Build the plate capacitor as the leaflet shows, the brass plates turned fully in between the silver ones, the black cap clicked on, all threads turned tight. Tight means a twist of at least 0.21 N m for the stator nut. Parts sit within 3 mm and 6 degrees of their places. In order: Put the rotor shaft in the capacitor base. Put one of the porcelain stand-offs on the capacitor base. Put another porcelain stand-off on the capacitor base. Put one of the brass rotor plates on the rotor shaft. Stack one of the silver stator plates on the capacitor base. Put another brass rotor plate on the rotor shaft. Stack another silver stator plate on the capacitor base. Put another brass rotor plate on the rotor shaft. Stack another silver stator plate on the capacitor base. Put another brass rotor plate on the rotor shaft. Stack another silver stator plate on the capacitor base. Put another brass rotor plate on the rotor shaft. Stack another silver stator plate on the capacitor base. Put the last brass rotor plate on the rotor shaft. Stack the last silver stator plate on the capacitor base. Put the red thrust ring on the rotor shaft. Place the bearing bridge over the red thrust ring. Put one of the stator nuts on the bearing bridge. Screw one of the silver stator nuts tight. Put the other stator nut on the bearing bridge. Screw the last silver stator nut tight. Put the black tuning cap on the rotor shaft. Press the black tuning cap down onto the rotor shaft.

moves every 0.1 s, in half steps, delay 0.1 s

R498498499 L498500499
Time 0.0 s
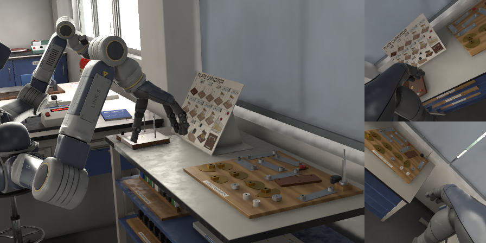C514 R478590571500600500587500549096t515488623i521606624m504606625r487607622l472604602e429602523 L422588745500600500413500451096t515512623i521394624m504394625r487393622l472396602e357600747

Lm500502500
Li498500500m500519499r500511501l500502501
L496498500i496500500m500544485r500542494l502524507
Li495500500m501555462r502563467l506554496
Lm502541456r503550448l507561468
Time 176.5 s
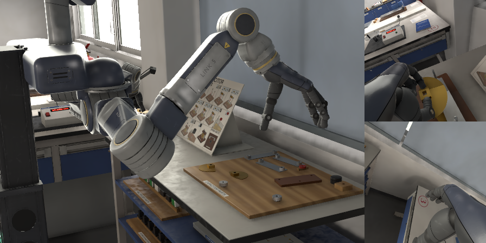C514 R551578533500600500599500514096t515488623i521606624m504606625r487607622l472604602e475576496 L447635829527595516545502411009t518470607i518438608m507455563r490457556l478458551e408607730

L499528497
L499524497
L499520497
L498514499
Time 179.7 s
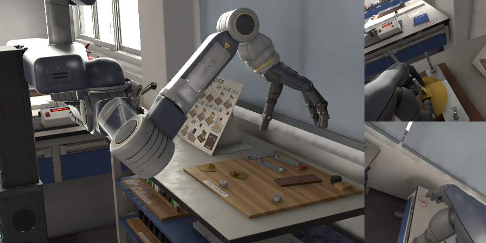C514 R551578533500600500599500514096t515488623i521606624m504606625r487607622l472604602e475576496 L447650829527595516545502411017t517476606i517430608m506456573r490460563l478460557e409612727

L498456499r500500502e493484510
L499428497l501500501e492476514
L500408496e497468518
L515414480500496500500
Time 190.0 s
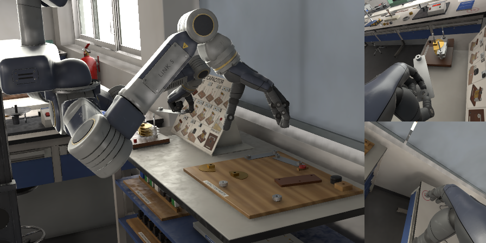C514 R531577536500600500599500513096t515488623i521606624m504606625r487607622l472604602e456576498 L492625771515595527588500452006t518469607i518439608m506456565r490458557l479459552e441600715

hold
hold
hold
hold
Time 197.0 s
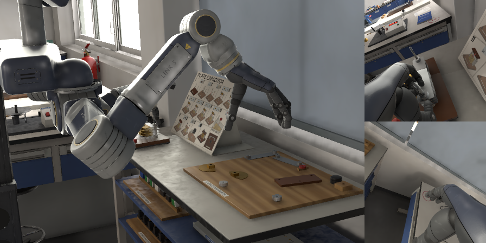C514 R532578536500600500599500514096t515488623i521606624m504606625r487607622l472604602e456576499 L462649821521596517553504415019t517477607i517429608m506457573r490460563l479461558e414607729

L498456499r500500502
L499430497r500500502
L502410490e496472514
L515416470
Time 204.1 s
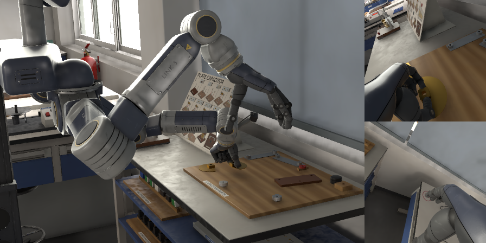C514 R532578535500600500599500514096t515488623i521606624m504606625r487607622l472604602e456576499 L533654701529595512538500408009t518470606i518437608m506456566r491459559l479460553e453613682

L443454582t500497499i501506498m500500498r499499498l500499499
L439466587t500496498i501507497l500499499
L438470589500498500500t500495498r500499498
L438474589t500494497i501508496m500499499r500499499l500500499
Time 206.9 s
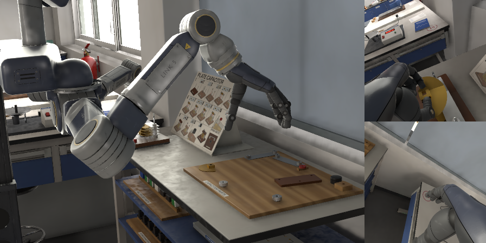C514 R532578536500600500599500514096t515488623i521606624m504606625r487607622l472604602e456576499 L448632830528595513544500410009t518470607i518437608m506455563r490457556l478458551e404603734

L499498497
hold
L499500497503500499500
L500500496503500497500
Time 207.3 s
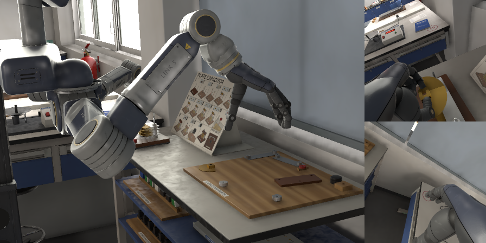C514 R532578536500600500599500514096t515488623i521606624m504606625r487607622l472604602e456576499 L448632830528595514544500410009t518470607i518437608m506455563r490457556l478458551e403604734

L497500497503502497500
L497500497503502497500
L497502497
L498508499
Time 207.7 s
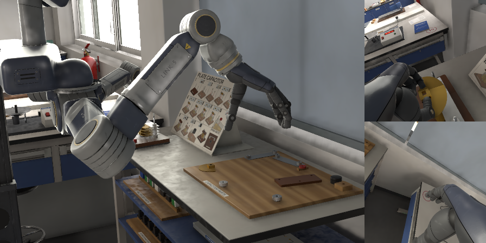C514 R532578536500600500599500514096t515488623i521606624m504606625r487607622l472604602e456576499 L448632829530594516543502410009t518470607i518437608m506455563r490457556l478458551e402606733

L498512499
L499518497
L498522499
L498528499
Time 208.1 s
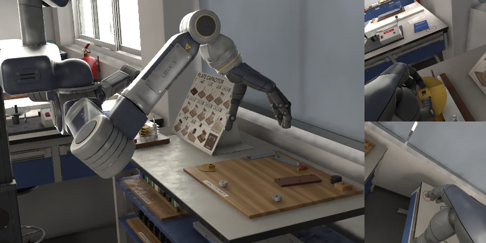C514 R532578536500600500599500514096t515488623i521606624m504606625r487607622l472604602e456576499 L448636829530594516543502410009t518470607i518437608m506455563r490457556l478458551e402607732

L499526497
L499522497
L498516499
L498514499
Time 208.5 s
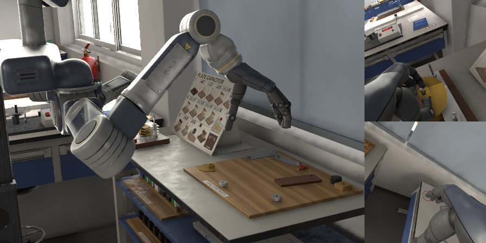C514 R532578536500600500599500514096t515488623i521606624m504606625r487607622l472604602e456576499 L448642829530594516543502410009t518470607i518437608m506455563r490457556l478458551e402609731

L499508497
hold
L498498499
hold
hold
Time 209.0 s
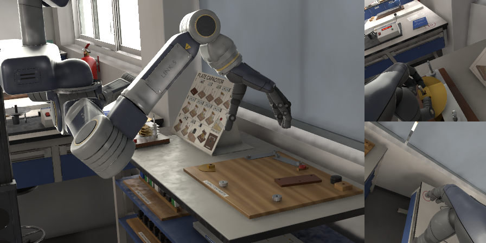C514 R532578536500600500599500514096t515488623i521606624m504606625r487607622l472604602e456576499 L448644829530594516543502410009t518470607i518437608m506455563r490457556l478458551e402610731

hold
hold
L499496497
L500496496
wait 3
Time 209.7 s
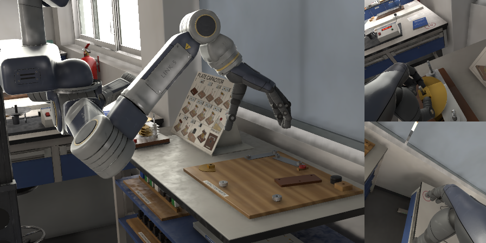C514 R532578536500600500599500514096t515488623i521606624m504606625r487607622l472604602e456576499 L448643829530594516543502410009t518470606i518437608m506455563r490457556l478458551e402610731

L498508499
L498516499e496500500
L499516497
L498510499
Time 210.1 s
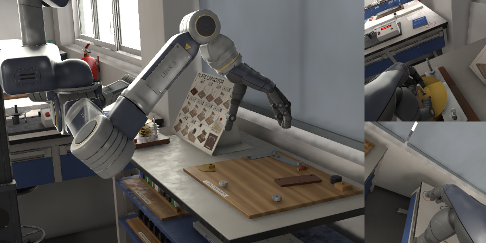C514 R532578536500600500599500514096t515488623i521606624m504606625r487607622l472604602e456576499 L448646829530594516543502410009t518470606i518437608m506455563r490457556l478458551e402611731

L498506499
hold
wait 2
Lt500497498i501504498
Lt500501500i500501500
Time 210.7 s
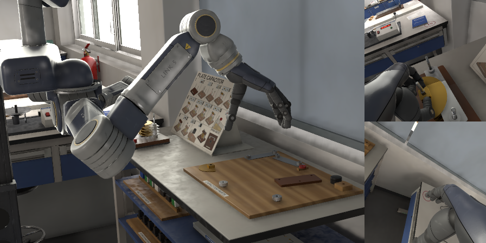C514 R532578536500600500599500514096t515488623i521606624m504606625r487607622l472604602e456576499 L448647829530594516543502410009t518470606i518437608m506455563r490457556l478458551e402611731

Lt500502500i500499500
Lt500503501i500497500
Lt500504501i500496500
Lt499505500i499494500m500501503r500501502l500501501
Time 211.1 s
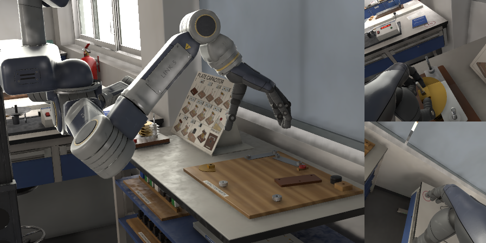C514 R532578536500600500599500514096t515488623i521606624m504606625r487607622l472604602e456576499 L448647829530594516543502410012t518472607i518436608m506455563r490457556l478458551e402611731

Lt499503499i499496499m500501506r500503503l500500503
Lt499501499r500502506l500501504
Lm500500506r500501504l501503504
Lm500501505r500500503l501502505
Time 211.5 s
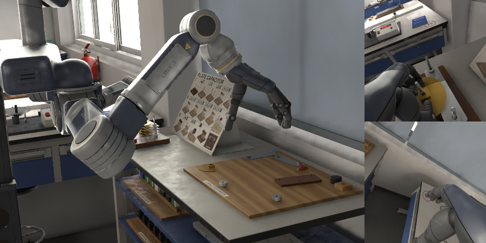C514 R532578536500600500599500514096t515488623i521606624m504606625r487607622l472604602e456576499 L448647829530594516543502410018t517476606i517430608m506456568r490460559l478459554e402611731

Lm500501504r500500502
Lm500500503r500500502
L497482497r500500502l501500502
L497456497m500500501r500500502
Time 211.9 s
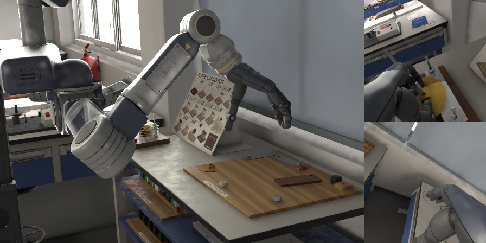C514 R532578536500600500599500514096t515488623i521606624m504606625r487607622l472604602e456576499 L448647829530594516543502410018t517476606i517430607m506457573r490460563l478461558e402611731

L502432496r500500502
L509416489
L526426470
L550454445500504500500
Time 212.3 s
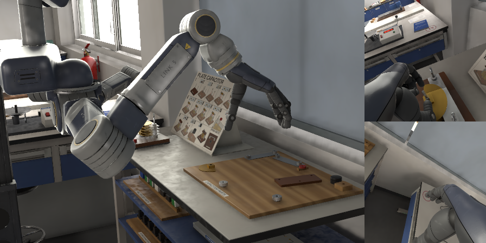C514 R532578536500600500599500514096t515488623i521606624m504606625r487607622l472604602e456576499 L449634828530594516543502410018t517476606i517430607m506456574r490460565l479461560e402608732

L564484427
L570500424499504502500e520520485
L569508425497504501500
L569508425498504499500
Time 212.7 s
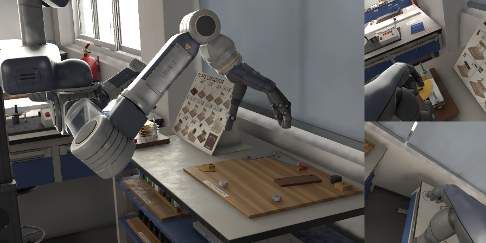C514 R532578536500600500599500514096t515488623i521606624m504606625r487607622l472604602e456576499 L462628814530594516541502409018t517476606i517430607m506456574r490460566l479461560e405611730

L570510424498504499500
L570512424499506502500
L569512425
L567512425498504499500e533504484
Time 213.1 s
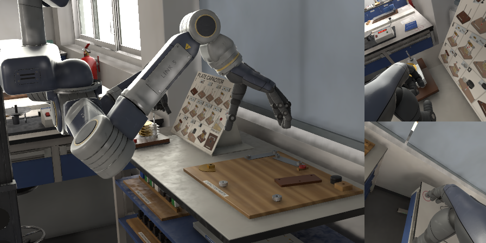C514 R532578536500600500599500514096t515488623i521606624m504606625r487607622l472604602e456576499 L477631797530594514538502408018t517476606i517430607m506456574r490460566l479461560e411615725

L567514425498504499500e533502484
L567516426498504499500e538502482
L569518427497504501500
L567520426499504502500
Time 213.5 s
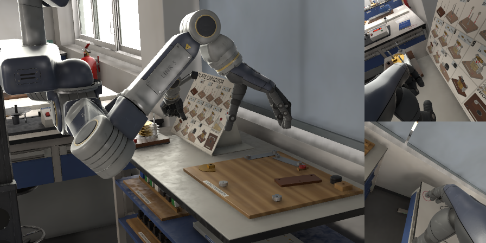C514 R532578536500600500599500514096t515488623i521606624m504606625r487607622l472604602e456576499 L493634781530594513536501407018t517476606i517430607m506456574r490460566l479461560e419616721

L567520426500506500500
L566524428
L566526428500504500500
L566526428499504502500e547486472
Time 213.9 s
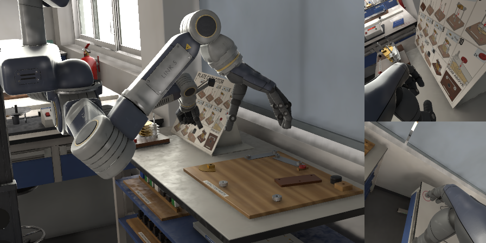C514 R532578536500600500599500514096t515488623i521606624m504606625r487607622l472604602e456576499 L508639764530595511533501405018t517476606i517430607m506456574r490460566l479461560e428617715

L566528428497504501500e548482470
L565528430498504499500
L563532429500504500500
L562536431500506500500
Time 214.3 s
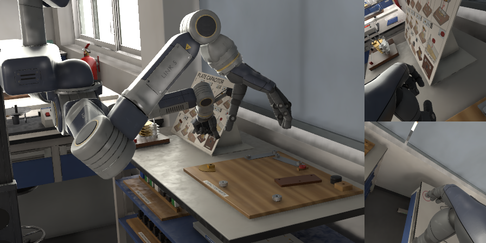C514 R532578536500600500599500514096t515488623i521606624m504606625r487607622l472604602e456576499 L523646748530595510530500405018t517476606i517430607m506456574r490460566l479461560e439614708

L551542443
L533544464
L515536480
hold
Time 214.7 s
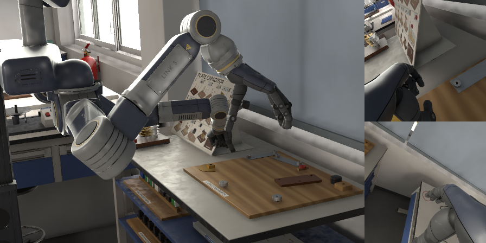C514 R532578535500600500599500514096t515488623i521606624m504606625r487607622l472604602e456576499 L534655736529595509527501404018t517476606i517430607m506456574r490460566l479461560e448610698

L497502501
hold
hold
hold
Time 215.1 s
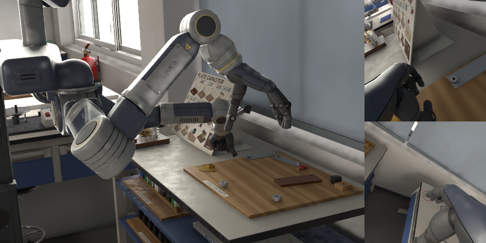C514 R532578536500600500599500514096t515488623i521606624m504606625r487607622l472604602e456576499 L535657735530595509527500404018t517476606i517430607m506456574r490460566l479461560e449610697

hold
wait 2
B503503498
B511510490
B522520480
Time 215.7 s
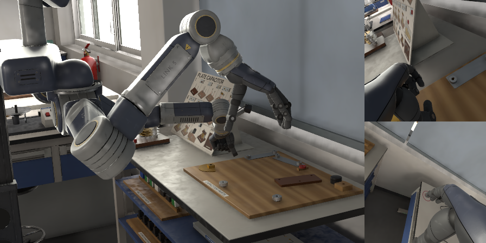C514 R532578535500600500599500513096t515488623i521606624m504606625r487607622l472604602e456576499 L536657735530595509527501404018t517476606i517430607m506456574r490460566l479461560e449610697

B533529472
B540535466
B542537463
B541535464
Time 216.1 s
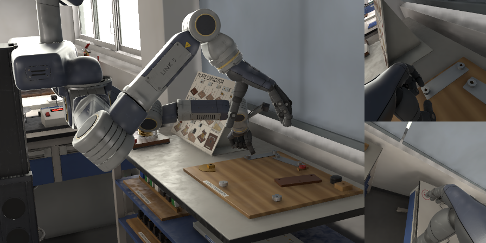C514 R534578542500600500600500504096t515488623i521606624m504606625r487607622l472604602e455576510 L556657740530595506518500402018t517476606i517430607m506456574r490460566l479461560e464610708

B536531469
B527524476
B516514486
hold
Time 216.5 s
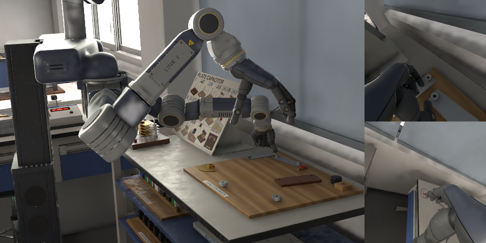C514 R537578547500600500600500495096t515488623i521606624m504606625r487607622l472604602e454576523 L576658742531595503509500400018t517476606i517430607m506456574r490460566l479461560e482610720

L493494497
hold
hold
hold
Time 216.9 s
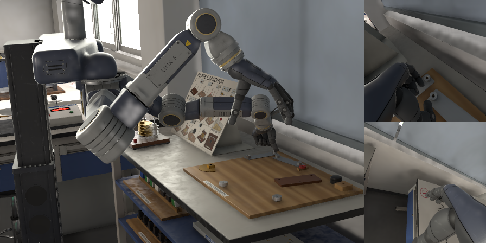C514 R535578545500600500600500495096t515488623i521606624m504606625r487607622l472604602e454576524 L575656741531595503509501400018t517476606i517430607m506456574r490460566l479461560e483611721

hold
hold
hold
hold
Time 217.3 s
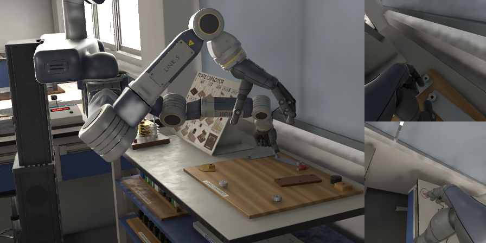C514 R537578547500600500600500495096t515488623i521606624m504606625r487607622l472604602e455576524 L576657742531595503509500400018t517476606i517430607m506456574r490460566l479461560e484610720

hold
L506514501
L513528499
L512530497
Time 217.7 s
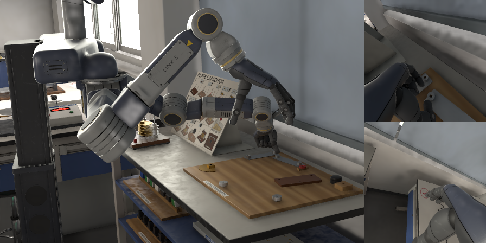C514 R536578546500600500600500495096t515488623i521606624m504606625r487607622l472604602e455576524 L577659742531595503509500400018t517476606i517430607m506456574r490460566l479461560e484610719

L503528499
L497516501
hold
hold
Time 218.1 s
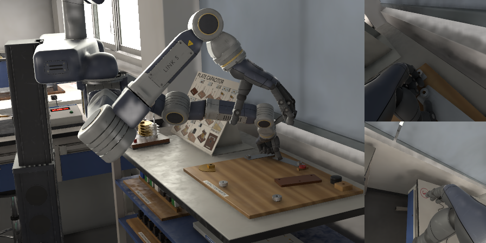C514 R536578546500600500600500495096t515488623i521606624m504606625r487607622l472604602e455576524 L579664741531595503509500400018t517476606i517430607m506456574r490460566l479461560e486608716

hold
Lt500496500i500504500
Lt500495500
Li501505500
Li501505500
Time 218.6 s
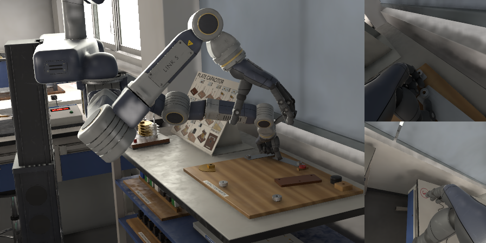C514 R536578546500600500600500495096t515488623i521606624m504606625r487607622l472604602e455576524 L579664741531595503509500400013t517473606i517433608m506457574r490460566l479461560e486608716

Lt500499500i500505500
Lt500498500i500505500
Lt500497500i500505500
Lt501497500i501505500
